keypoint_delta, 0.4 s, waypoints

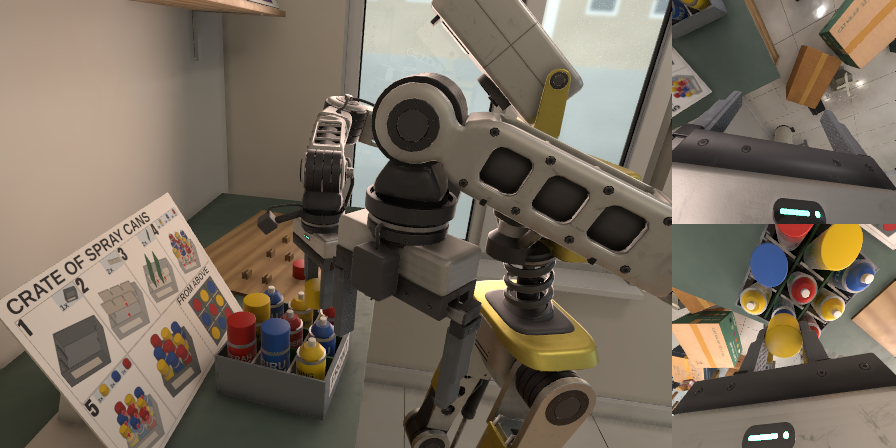R -7 388 637, 1 100 1, -49 0 87, 43. L 64 258 327, 0 100 0, 68 0 -73, 110. Base. Camera 566, 2 38 92, 100 -6 0

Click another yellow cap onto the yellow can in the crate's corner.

R496513446492500509503500488 L500500500500501500500500500 B500500500
